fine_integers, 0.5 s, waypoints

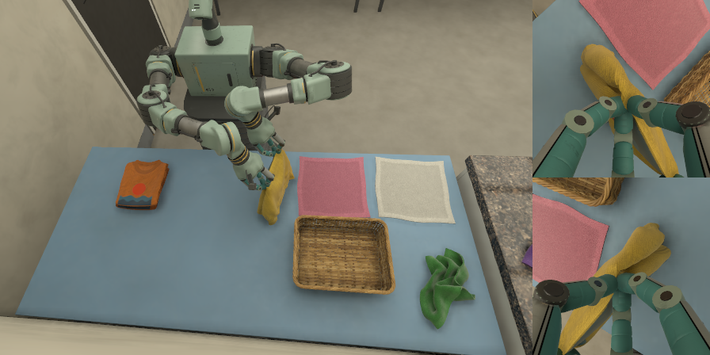R 532 215 1017, 6 37 -93, -16 -91 -38, 0, tips 0 -12 144, 6 0 147, -3 3 146. L 401 242 1018, 7 38 -92, 16 91 39, 0, tips 0 15 144, 4 2 148, -5 0 147. Base. Camera 968 315 1835, -49 -10 -87, -8 99 -7
53153,21536,101685,-27465,2366,-464,0,0,-1225,14365,578,-48,14733,-341,274,14647,40093,24208,101770,2648,30337,6091,6,0,1476,14407,394,153,14770,-510,-24,14697,0,0,0

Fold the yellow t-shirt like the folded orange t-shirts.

52864,15238,95435,-27465,2279,-281,4317,0,1331,12646,-3343,-1949,10669,3224,-1837,10857,39800,17921,95557,2668,30472,5998,4478,0,-1169,12666,-3602,2115,10471,3240,1907,10661,6,-9,-2
